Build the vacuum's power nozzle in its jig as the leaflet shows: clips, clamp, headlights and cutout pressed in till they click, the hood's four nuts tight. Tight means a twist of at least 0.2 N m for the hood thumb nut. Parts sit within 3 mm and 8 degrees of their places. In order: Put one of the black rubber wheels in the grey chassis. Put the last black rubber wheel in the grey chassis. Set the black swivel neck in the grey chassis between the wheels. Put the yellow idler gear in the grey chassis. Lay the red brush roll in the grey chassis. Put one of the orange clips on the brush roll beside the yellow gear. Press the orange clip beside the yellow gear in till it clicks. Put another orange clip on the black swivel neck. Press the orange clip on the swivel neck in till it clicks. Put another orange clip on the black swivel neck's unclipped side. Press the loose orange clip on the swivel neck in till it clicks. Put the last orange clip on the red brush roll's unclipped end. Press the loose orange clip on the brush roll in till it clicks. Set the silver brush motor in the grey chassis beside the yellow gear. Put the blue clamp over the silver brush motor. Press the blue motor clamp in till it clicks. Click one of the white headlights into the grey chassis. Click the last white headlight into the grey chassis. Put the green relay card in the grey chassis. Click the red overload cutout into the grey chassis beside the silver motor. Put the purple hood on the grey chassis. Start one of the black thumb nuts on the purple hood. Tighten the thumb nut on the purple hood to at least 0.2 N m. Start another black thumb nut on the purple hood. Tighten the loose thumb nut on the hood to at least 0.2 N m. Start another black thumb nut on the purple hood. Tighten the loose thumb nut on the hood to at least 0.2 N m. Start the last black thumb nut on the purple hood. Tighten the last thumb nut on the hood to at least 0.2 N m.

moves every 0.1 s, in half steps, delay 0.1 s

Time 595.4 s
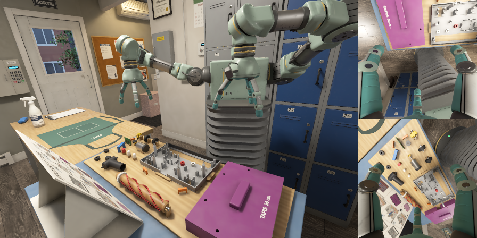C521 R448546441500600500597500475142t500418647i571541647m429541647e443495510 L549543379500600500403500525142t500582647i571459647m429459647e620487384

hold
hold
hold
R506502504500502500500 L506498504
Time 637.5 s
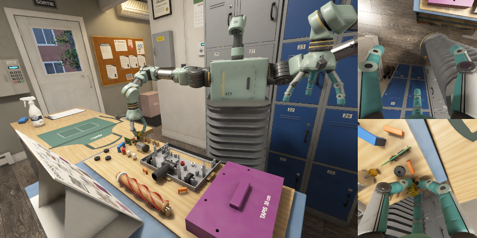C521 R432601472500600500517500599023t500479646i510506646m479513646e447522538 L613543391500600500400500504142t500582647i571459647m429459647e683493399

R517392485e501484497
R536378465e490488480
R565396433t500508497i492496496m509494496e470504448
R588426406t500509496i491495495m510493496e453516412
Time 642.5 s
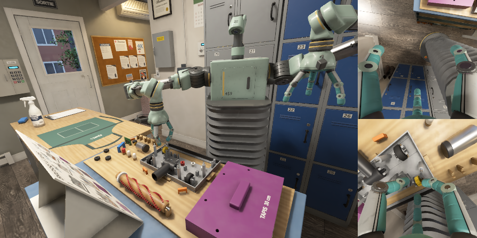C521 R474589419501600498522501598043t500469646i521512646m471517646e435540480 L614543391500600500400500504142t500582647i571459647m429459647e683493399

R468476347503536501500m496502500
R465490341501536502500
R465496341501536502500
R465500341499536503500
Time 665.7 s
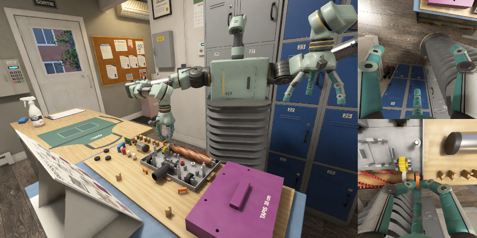C521 R479597437496600501468498595009t500488646i511507646m489506645e434540489 L614543391500600500400500504142t500582647i571459647m429459647e683493399

Rt500494500i504502500m496502501
Rm497502501
R501498502
Rm498501500
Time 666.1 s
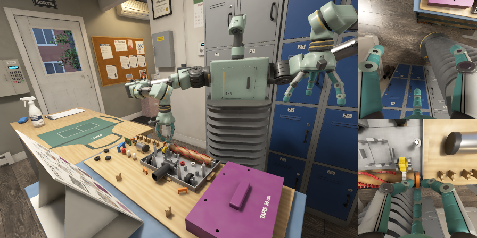C521 R479597437496600501468498595019t500482646i515509646m485508646e435540489 L614543391500600500400500504142t500582647i571459647m429459647e683493399

Rm499501500
R501490502
R500484500
R492482493499500498500
R482484482498500496500
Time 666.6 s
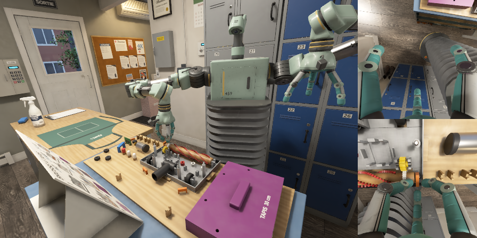C521 R479596436496600501467498595021t500481646i516509646m484509646e434539489 L614543391500600500400500504142t500582647i571459647m429459647e683493399

R474490475499500494500
R475494472499500494500
R481498480
hold
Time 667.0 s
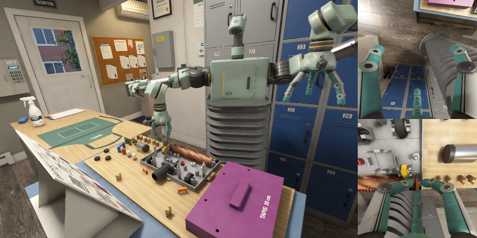C521 R475595432500600500468500595021t500481646i516509646m484509646e434538489 L614543391500600500400500504142t500582647i571459647m429459647e683493399

hold
hold
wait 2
R502504504
R504508503
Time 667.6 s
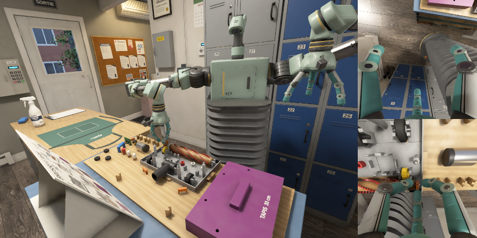C521 R474595431500600500468500595021t500481646i516509646m484509646e434539489 L614543391500600500400500504142t500582647i571459647m429459647e683493399

R504514503
R503514501
R501514502
R500516500m498501502
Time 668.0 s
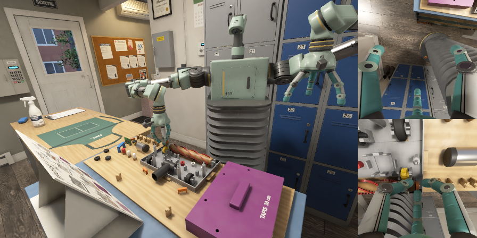C521 R475597432500600500468500595020t500481646i516509646m486509645e434539489 L614543391500600500400500504142t500582647i571459647m429459647e683493399

R500518500m497501503
R497520499m496502504
Rm495502505
R495516498m493502505
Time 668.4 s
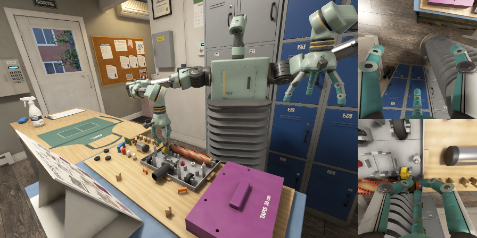C521 R475597432500600501468500595019t500481646i516509646m487508643e434539489 L614543391500600500400500504142t500582647i571459647m429459647e683493399

R495506498m492502506
R495496498m491503507
R497486499m491503507
R498480501m492503506
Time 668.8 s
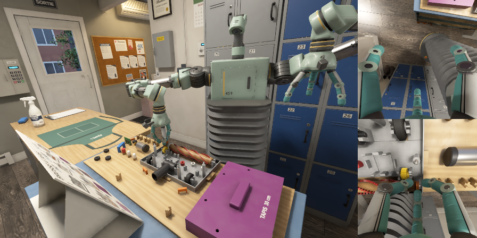C521 R474597431500600501468500595021t500481646i516509646m485509646e434539489 L614543390500600500400500504142t500582647i571459647m429459647e683493399

R502484504m493502504
hold
Rm503499497
Rm505498496
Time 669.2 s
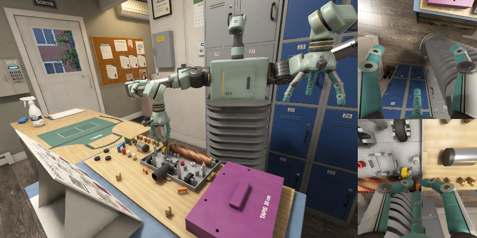C521 R474595432500600500468500595026t500481646i516509646m478511651e434539489 L614543391500600500400500504142t500582647i571459647m429459647e683493399

hold
R501492497500504500500
R496472487500520500500
R490452467500542500500t500503501i498499501m503499500
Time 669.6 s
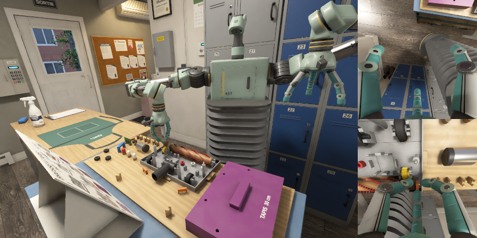C521 R474594431500600500469500595022t500481646i516509646m483509647e434538489 L614543391500600500400500504142t500582647i571459647m429459647e683493399

R479450439500574500500t500502499i497498499m504498498
R473462413500602500500t500502500i498499500m503499500
R466480399500620500500t500503498i496498498m504498498
R464490391500626500500t500501501i500500501m500500501
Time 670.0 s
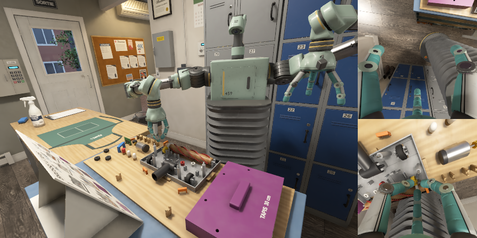C521 R471587421501600500512500599017t500483646i514508646m486508646e435539482 L614543391500600500400500504142t500582647i571459647m429459647e683493399

R464498391501626502500t500502499i497498499m503498499
R465504392501626502500t500504498i494496497m506497497
R466516394499626503500t500499501i501500501m499500501e528520415
R468530402499622503500t500498501e528514424
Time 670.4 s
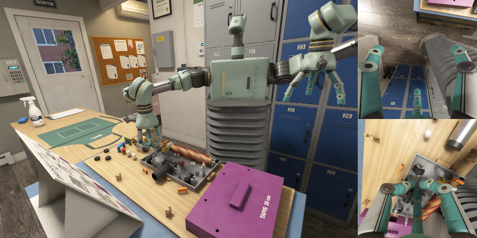C521 R464587402501600501576499565008t500487645i510506644m490506644e438543467 L614543390500600500400500504142t500582647i571459647m429459647e683493399

R476552427499596503500t500497502i504503502m496502502e524520444
R484564454499564503500
R493552481498532501500
hold
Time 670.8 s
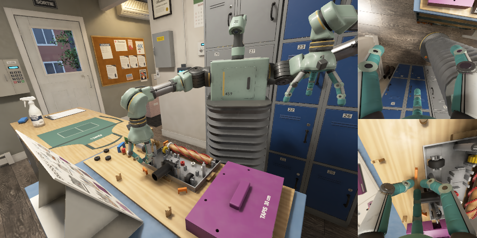C521 R460596390500600501598500518016t500484647i513508646m486507646e442547457 L614543390500600500400500504142t500582647i571459647m429459647e683493399

hold
hold
hold
R503510501
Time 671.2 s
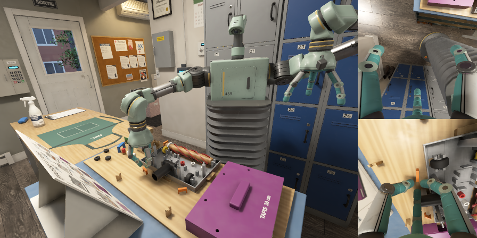C521 R460598389500600500599500514016t500484647i513508646m486508646e443549457 L614543391500600500400500504142t500582647i571459647m429459647e683493399

R503524501
R504534503
R501534502
R502526504
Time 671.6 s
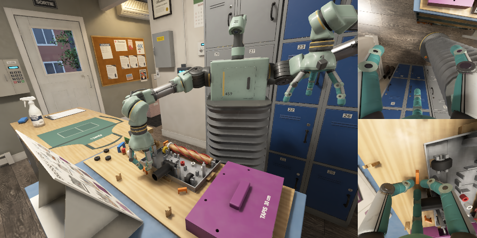C521 R460603389500600500599500515016t500484647i513508646m486508646e443551457 L614543390500600500400500504142t500582647i571459647m429459647e683493399

R501516502
R501508502
hold
hold
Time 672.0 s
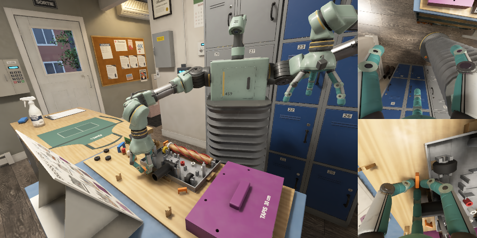C521 R460606389500600500599500515016t500484647i513508646m486508646e443553458 L614543391500600500400500504142t500582647i571459647m429459647e683493399

Rt500505500i497498500m503498500
Rm504498500
Rt500505500
Rt500506500i496498500m504498500
Rt500500499i501500500m502499500
